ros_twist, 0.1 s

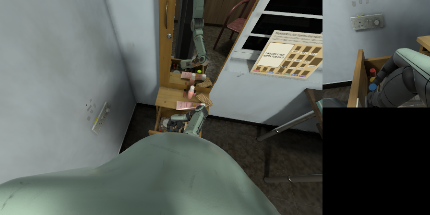R 446 31 97, -61 21 -76, 32 95 1, 5, tips 20 39 148, 21 73 150, 8 54 78, -13 51 69. Base. Camera 96 16 1005, 50 13 -86, 25 -97 0

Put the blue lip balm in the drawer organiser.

twist: {linear: {x: 0.000, y: 0.000, z: -0.018}, angular: {x: 0.00, y: 0.00, z: 0.00}}
gripper: {position: 0.000}
thumb: {thumb_x: 0.000, thumb_y: 0.000, thumb_z: 0.000}
index: {index_x: 0.000, index_y: 0.000, index_z: 0.000}
middle: {middle_x: 0.000, middle_y: 0.000, middle_z: 0.000}
ring: {ring_x: 0.000, ring_y: 0.000, ring_z: 0.000}
cmd_vel: {linear: {x: 0.000, y: 0.000}, angular: {z: 0.00}}
